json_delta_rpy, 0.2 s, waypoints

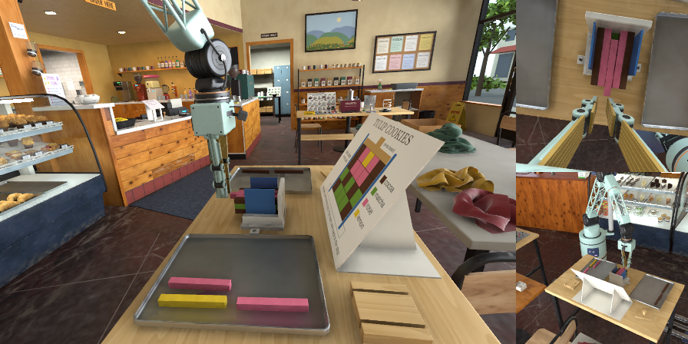R 669 299 88, 1 0 -100, -56 -83 0, 21. Base. Camera 489 -356 367, 38 86 -33, 90 -42 -5

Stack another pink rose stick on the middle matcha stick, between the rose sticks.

{"arm": {"position": {"x": 15.7, "y": -1.8, "z": 0.0}, "rotation": {"roll": 0.1, "pitch": 0.3, "yaw": 0.1}}, "base": {"forward": -0.3, "left": -0.3, "turn_left": 0.0}}
